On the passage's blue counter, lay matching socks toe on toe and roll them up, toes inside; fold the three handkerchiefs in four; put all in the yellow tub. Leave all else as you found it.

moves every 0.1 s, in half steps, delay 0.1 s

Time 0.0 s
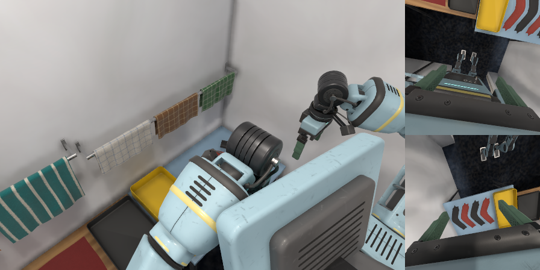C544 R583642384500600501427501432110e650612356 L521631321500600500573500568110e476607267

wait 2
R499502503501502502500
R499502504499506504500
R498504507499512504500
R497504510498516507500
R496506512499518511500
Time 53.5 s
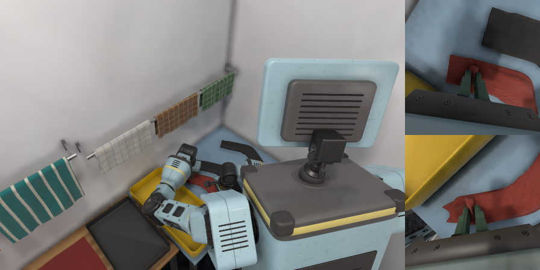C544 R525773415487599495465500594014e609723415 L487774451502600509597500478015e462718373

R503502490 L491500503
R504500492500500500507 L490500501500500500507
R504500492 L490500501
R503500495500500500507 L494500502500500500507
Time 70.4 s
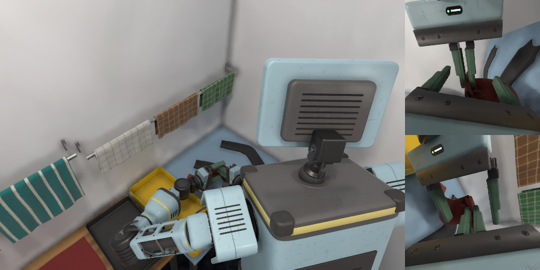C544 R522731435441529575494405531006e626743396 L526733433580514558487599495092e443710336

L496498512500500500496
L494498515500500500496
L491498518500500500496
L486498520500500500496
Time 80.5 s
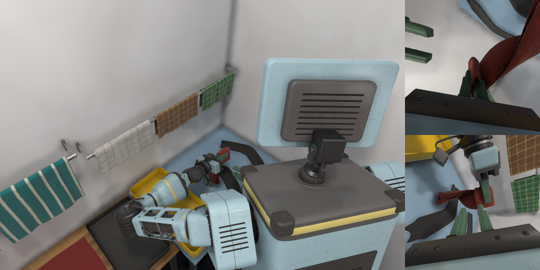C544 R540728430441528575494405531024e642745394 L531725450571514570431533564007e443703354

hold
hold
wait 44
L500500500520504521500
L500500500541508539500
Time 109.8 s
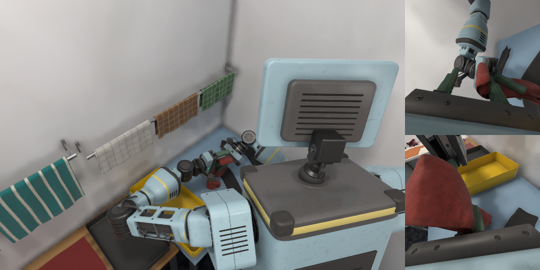C544 R521744441429553454445500584004e616727415 L531717440585514551481598504060e439696351

R498512501
R498510501
R500506500
hold
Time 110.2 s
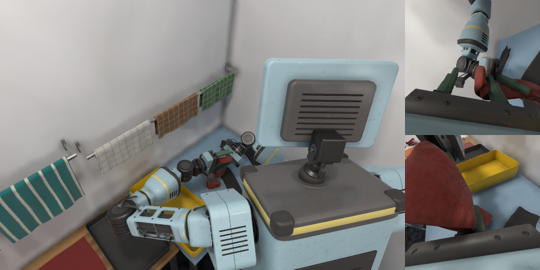C544 R521746442429553454445500584004e616727415 L531717440585514551481598504060e439696351

hold
hold
R499504503
R499508503
R498508501
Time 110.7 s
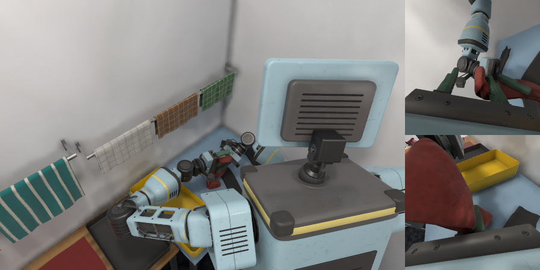C544 R521747442429553454445500584004e616727414 L531717440585514551481598504060e439696351

R498508501
R498510501
R499510503
R499510503
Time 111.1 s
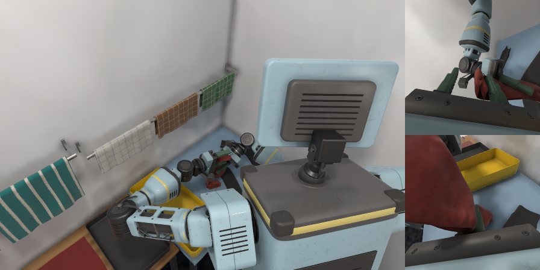C544 R521749442429553454445500584004e615727414 L531717440585514551481598504060e439696351

R499508503
R498508501
R498508501
R498510501
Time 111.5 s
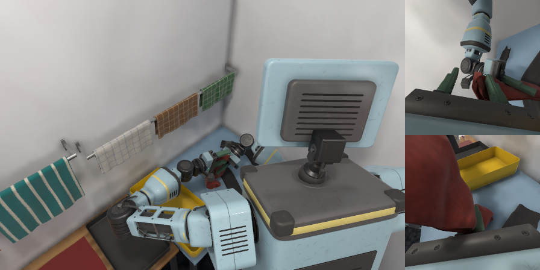C544 R521750443429553454445500584004e615727414 L531717440585514551481598504060e439696351

R499510503
hold
hold
hold
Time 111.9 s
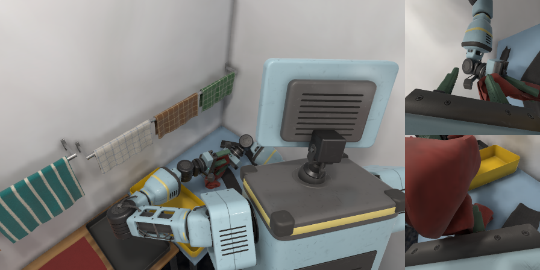C544 R520752443429553454445500584004e614727414 L531717440585514551481598504060e439696351

R500500500
hold
hold
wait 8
R500498500 L485500488505500503500
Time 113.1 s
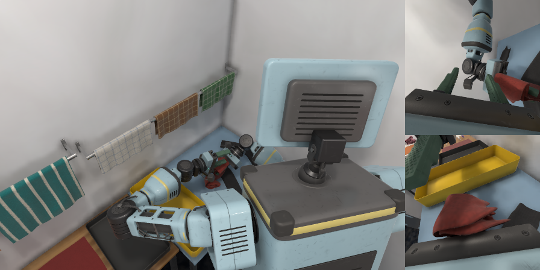C544 R520752443429553454445500584004e614727414 L531717440585514551481598504060e439696351

R500494500 L471498478510502505500
R500492500 L463500472513502506500
R500492500 L464500474513502508500
R500492500 L466500476511502507500
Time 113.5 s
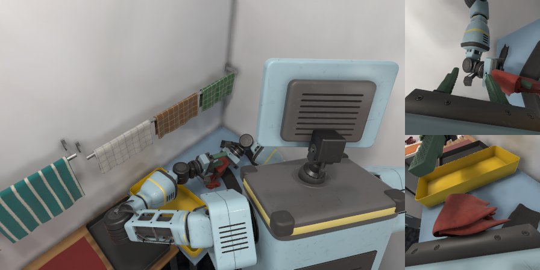C544 R520751443429553454445500584004e614727414 L527717437585514551479597509060e437695345

R500490500501500502500 L471500478511502507500
R498490501508500506500e513502500 L474500479513502506500
R497490503518500511500 L477500482513502506500
R497488503522500516500 L483500487513502506500
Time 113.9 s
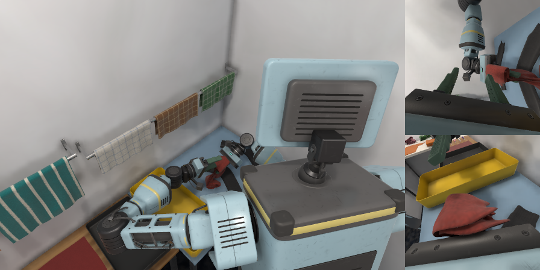C544 R520749443428553455445497584004e615727414 L519717431585514551473594519060e436692338

R499488503523500518500 L486500490513502508500
R499486503522500516500 L492500494516502509500e501508485
R497484503522500516500 L494502496518502511500e504516486
R497484503522500516500 L497504497519504513500
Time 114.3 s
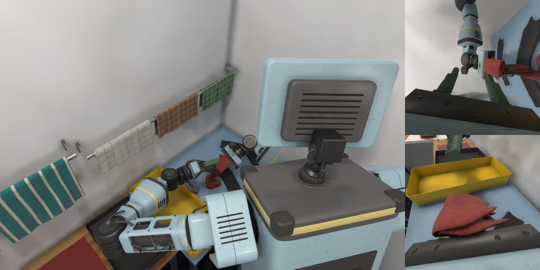C544 R520746444422552464447477581004e619730412 L516717429585514551468590529060e436692334

R499484503522500516500 L497502497521504512500e505516490
R499482503524500515500 L497502497521504512500e508522487
R496482501524500515500 L497506497521502512500
R496480501522500516500 L497504499521502512500e509522489
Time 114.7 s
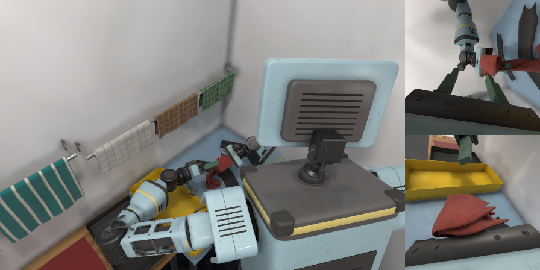C544 R519743444417548473451457576004e622733410 L516718428585514551461581543060e437695332

R499480503522500516500 L497506499521504512500
R499478503522500516500 L497508497521504512500e508522491
R499476503522500516500 L499508496521502512500e509524490
R498476501522500516500 L499508498521502512500e511526490
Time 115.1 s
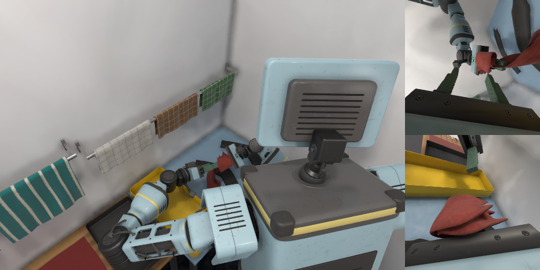C544 R519738445412543481456440567004e625735408 L515719427585514551455570556060e438700329

R498474501525498517500 L499506498521504512500e510520492
R499476503524500515500 L499510498521504512500
R499474503522500516500 L497512499521502512500
R498472501522500516500 L497512499521502512500
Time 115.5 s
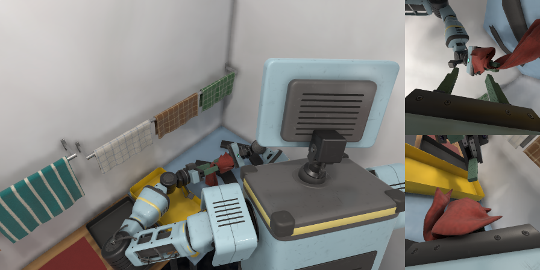C544 R519733445407535487464425555004e627737406 L515721427585514551451556567060e440704328

R498472501522500516500 L499512498519504513500
R498470501522500516500 L499512498519504513500
R498470501522500516500 L500512500521504512500
R498468501522500516500 L499514498521504512500
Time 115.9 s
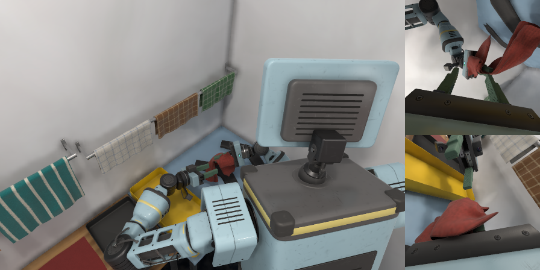C544 R518727445404526493473413541004e628738404 L514723427585514551448540575060e442707327

R498468501522500516500 L499514498521502512500
R498466501524500515500 L500514500521502512500
R498466501525500517500 L500514500522504514500
R500464500523498518505 L500514500522504514500
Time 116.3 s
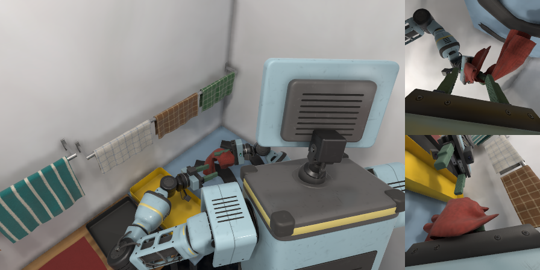C544 R518720446401517496483405525004e628739403 L514726426585514551447523582060e444711325

R500466500522498516500 L500514500518502511500
R500464500522500516500 L500510500513502506500
R500462500522500516500
R500462500522500516500 L499500498500500500500
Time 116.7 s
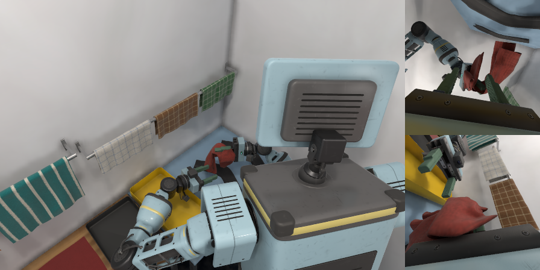C544 R518713446400507497493401510004e628740402 L514729426585514551448508585060e446714325

R500460500524500515500
R499460498522500516500 L500500500
R500462500522500516500
R500478500514500510500
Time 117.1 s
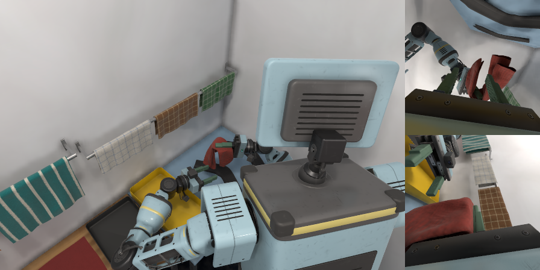C544 R518704445400495498505401491004e627740402 L514729426585514551448507585060e446714325

R500492500
hold
hold
hold
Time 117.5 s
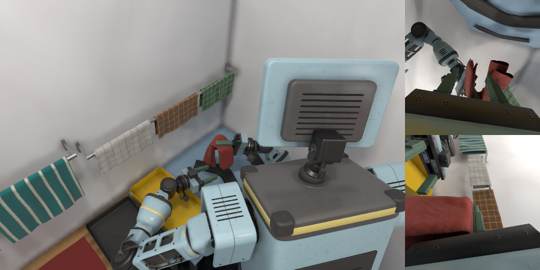C544 R518701446400491497509402485004e626739402 L514729426585514551448508585060e446714325

hold
hold
hold
hold
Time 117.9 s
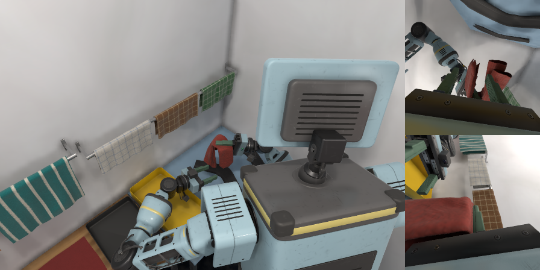C544 R518701445400491497509402485004e626739402 L514729426585514551448508585060e446714325

hold
hold
hold
hold
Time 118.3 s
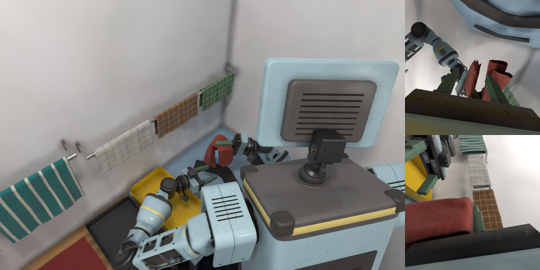C544 R518701445400491497509402486004e626739402 L514729426585514551448508585060e446714325

hold
hold
hold
hold
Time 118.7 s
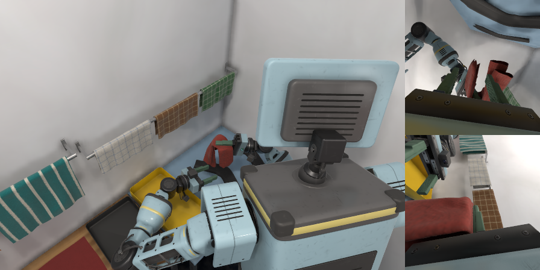C544 R518701445400491497509402486004e626739402 L514729426585514551448508585060e446714325

hold
hold
hold
hold
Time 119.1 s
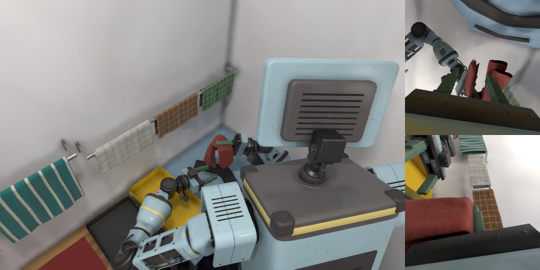C544 R518701445400491497509402486004e626739402 L514729426585514551448508585060e446714325

hold
hold
hold
hold
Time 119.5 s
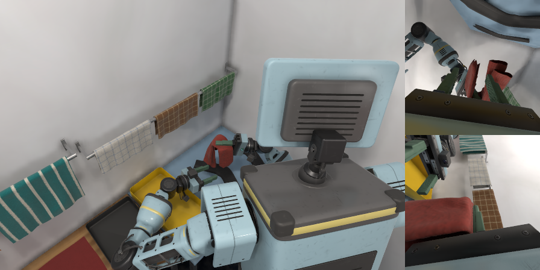C544 R518701445400491497509402486004e626739402 L514729426585514551448508585060e446714325

L500500506504504499496
L502500512507506496500
R500500500 L501498516508508493500
L503498516508508493496
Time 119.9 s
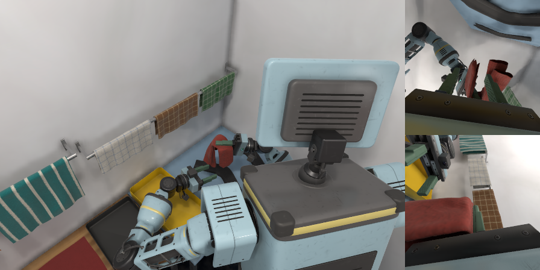C544 R518701445400491497509402486004e626739402 L514729427586511549450506586056e448717326

L504498513508508493500
L506498513508508493496
L509498514506508494500
L511498513506508494496
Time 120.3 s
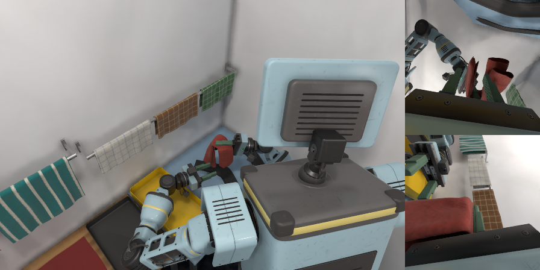C544 R518701445400491497509402485004e626739402 L515729430590504544456503590048e452722331

L510498511508510493500
L512498511508508493496
L515498512505504496500
L517500511
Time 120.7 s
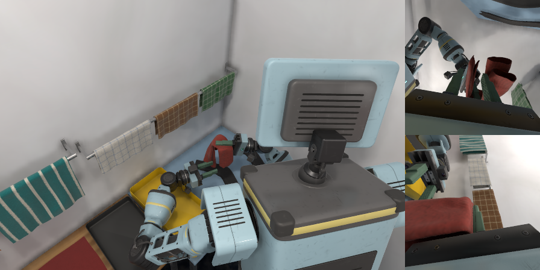C544 R518701445400491497509401486004e626739402 L518728433592497538462500592040e456727336

L517498511
L517498511
L520500510
L522500509
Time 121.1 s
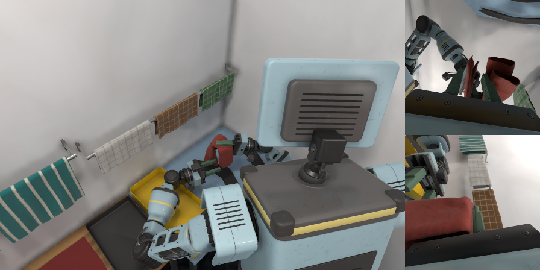C544 R518701445400491497509402485004e626739402 L521728436592496538462500593040e457728339

L525498511
L527498510
L529500509
L528498507
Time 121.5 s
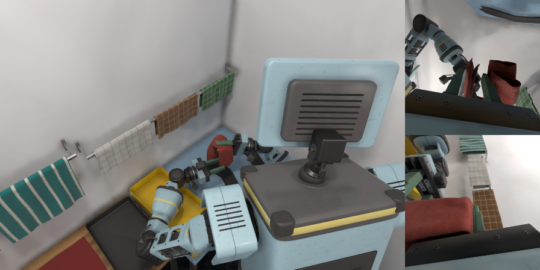C544 R518701445400491497509402486004e626739402 L526728438592496538462500593040e459730342

L530498507
L530498507
L518500504
L507500502
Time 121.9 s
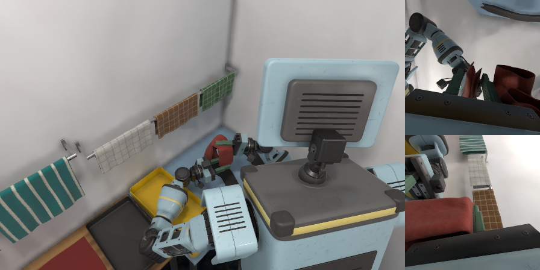C544 R518701445400491497509402485004e626739402 L532728439592496538462500592040e461731344

hold
hold
hold
hold
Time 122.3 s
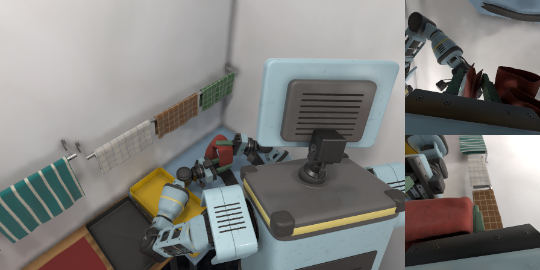C544 R518701445400491497509402485004e626739402 L534727440592496538462500592040e462731345

hold
hold
hold
hold
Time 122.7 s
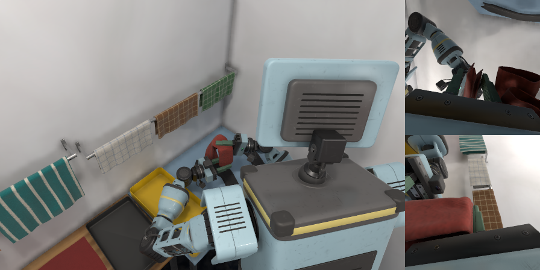C544 R518701445400491497509402486004e626739402 L534727440592496538462500592040e462731345

hold
hold
hold
hold
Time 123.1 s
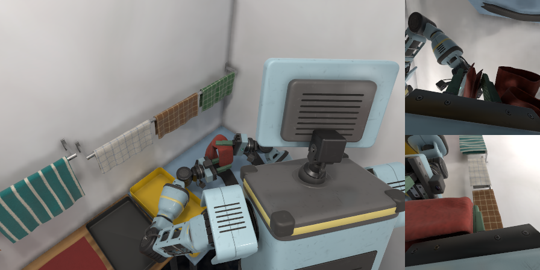C544 R518701445400491497509402486004e626739402 L534727440592496538462500592040e462731345

L500500500500502500496
L501498502
L501498502500500500496
L501500502500498500496
L500500500
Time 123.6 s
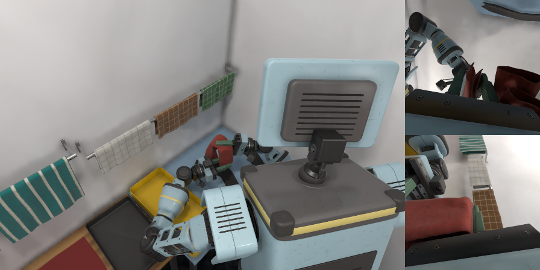C544 R518701445400491497509402486004e626739402 L534727440593496537463500593035e462731345

L500498500500500500496
hold
L500500500500500500496
hold
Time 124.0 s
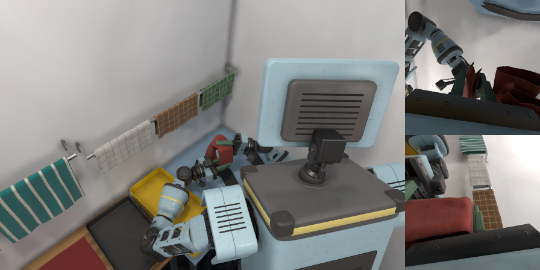C544 R518701445400491497509402485004e626739402 L534727440592496538462500593028e462731345

L500500500500500500496
hold
L501500502500500500496
hold
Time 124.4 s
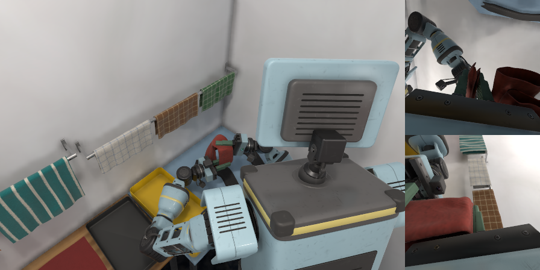C544 R518701445400491497509402485004e626739402 L534727440592496538462500593020e462731345

L502500499500500500496
hold
hold
L500500500500500500497
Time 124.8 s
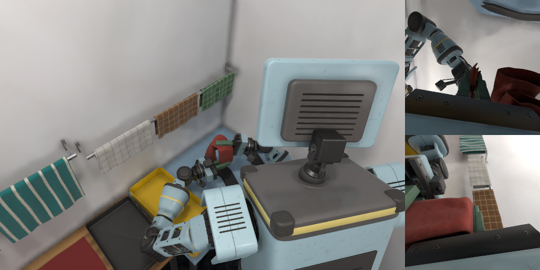C544 R518701445400491497509402486004e626739402 L534727440592496538462500593012e462731345

hold
L500500500500500500497
hold
hold
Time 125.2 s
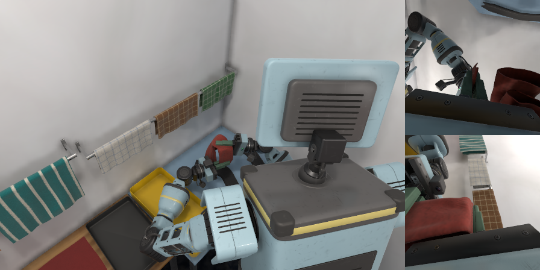C544 R518701445400491497509402486004e626739402 L534727440592496538462500593004e462731345

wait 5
R497502505489500493500 L499498498
R492506509478500484500 L500496494499498503500
R491508511473500482500 L501496491
R493510511471502482500 L501498491
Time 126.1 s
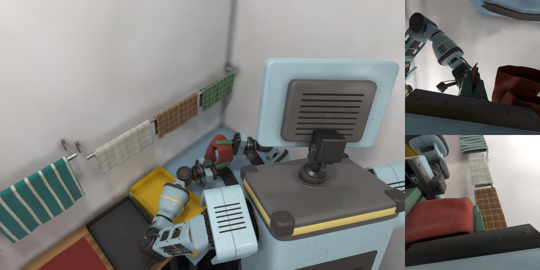C544 R518701446400496498504400493004e626738404 L534727439592497538462500592004e461731345

R494510508470502481500 L500498494500498500500
R496510508472500480500 L500496494501496502500
R496512508473500482500 L500496494499496503500
R496514506473502482500 L500496494
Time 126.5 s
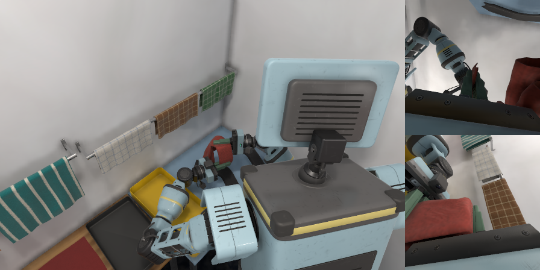C544 R516704448400509498491402515004e625735408 L534726438592498540460500592004e460730343

R497516503473502482500 L500496494498498501500
R499516503473500482500 L500496494499496503500
R499516503470500481500 L500494494
R499514503470500481500 L501494496501498502500
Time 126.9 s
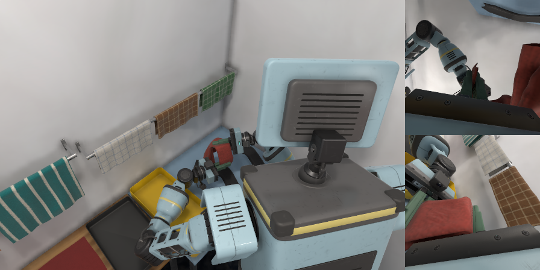C544 R515707449402521495479409535004e623733411 L534725437591500542458500591004e458729341

R501516502473500482500 L499496496
R502516499473502482500 L499496496498498501500
R503518497473502482500 L497494497498496501500
R503518497475500483500 L499494496
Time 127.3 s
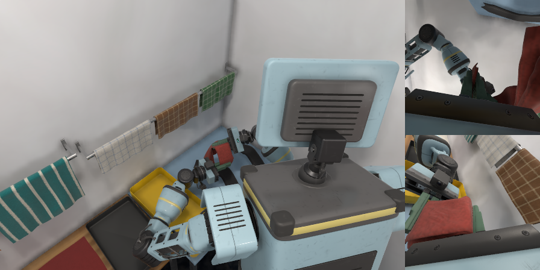C544 R515710450405531491469420551004e621729414 L534724436590500543457500590004e457728340

R503520497476500485500 L499494496501498502500
R503522495476500485500 L497494499499498503500
R503524495475500483500 L497492499
R504526494475500483500 L499492498500498500500
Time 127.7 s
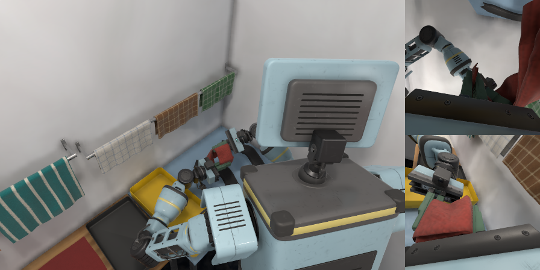C544 R516715449410540483460437567004e620727415 L534723435589502545455500589004e455726339

R506530494475500483500 L499492496500496500500
R508532491476500485500 L499492496499496503500
R508530491476500485500 L497492499
R508532491475502483500 L497492499
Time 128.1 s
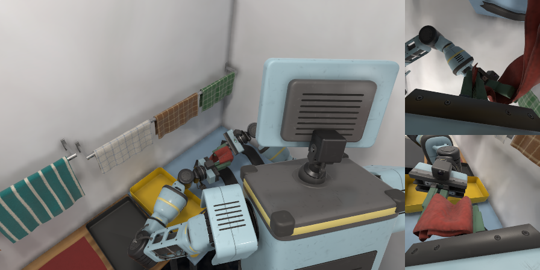C544 R517721447415547475453456576004e618726416 L533721434588503547453500588004e454724338

R507534489475502483500 L497492499500498500500
R508536487476500485500 L499490498501496502500
R511538488476500485500 L499490498499496503500
R511538488475500483500 L497490499
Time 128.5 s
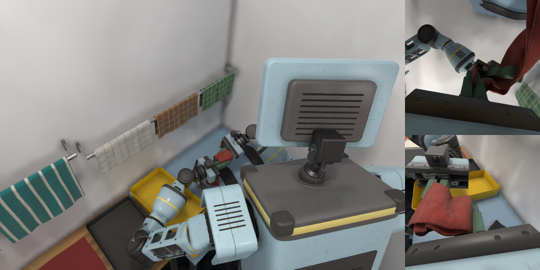C544 R519728445421551467450476583004e617726416 L533719434587504549451500587004e452723338

R510538486475500483500 L497490499500498500500
R510536486478500484500 L497490499500498500500
R508524491486500490500 L499494498
hold
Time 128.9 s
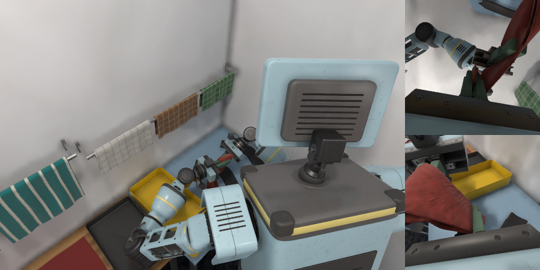C544 R521736442427553457448497585004e616726415 L532717434587505550450500587004e450721338

hold
hold
hold
R504502499500500500519
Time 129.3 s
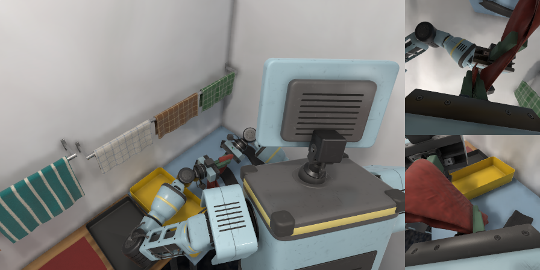C544 R521737441428553456448500585004e616726415 L532717434587505550450500587004e450720338

R505502496500500500540
R506500494500500500535
R506498494500500500540
R506500494500500500530
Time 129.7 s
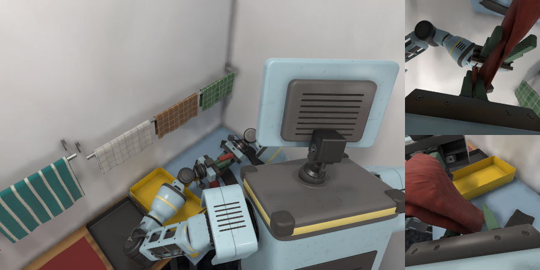C544 R522737440428553456448500586047e617727415 L532716434587505550450500587004e450720338

R506498494
R509496495
R514492497
R518488502
